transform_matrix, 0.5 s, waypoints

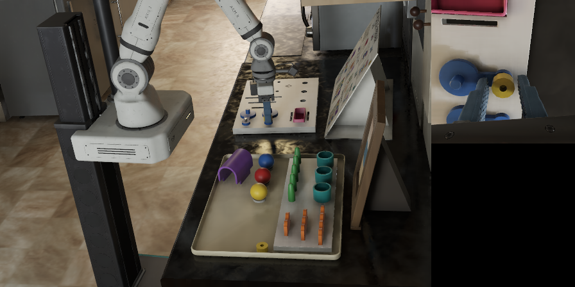R 449 59 49, 0 0 -100, 24 -97 0, 34. Base. Camera 871 -1664 939, -29 83 -48, 96 27 -11
matrix: 0.972 0.235 0.000 0.449 0.235 -0.972 0.000 0.059 0.000 0.000 -1.000 0.049; gripper: 0.034
base: 0.000 0.000 0.000

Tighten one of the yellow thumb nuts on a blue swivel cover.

matrix: 0.210 0.978 0.000 0.449 0.978 -0.210 0.001 0.059 0.001 -0.001 -1.000 0.049
